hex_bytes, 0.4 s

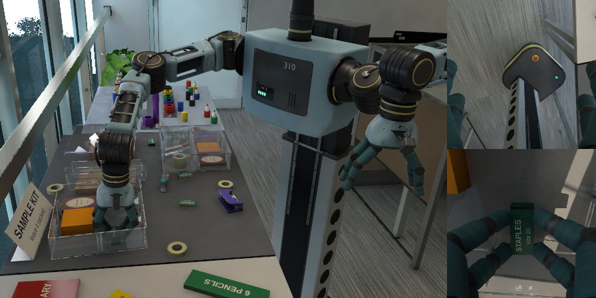R -235 620 844, -7 100 -2, 97 7 24, 18, tips 19 -17 130, 19 17 130, -19 18 130, -19 -16 130. L 314 388 707, 0 100 0, -100 0 8, 112, tips 19 66 131, 19 -66 131, -19 -66 131, -19 66 131. Base. Camera 1451, 2 42 91, 100 -4 0

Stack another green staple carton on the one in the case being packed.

800800800800800800D2980076E8298008EA84F8008F5855800715854800800800800800800000800800800800800800800800800800800800800800800
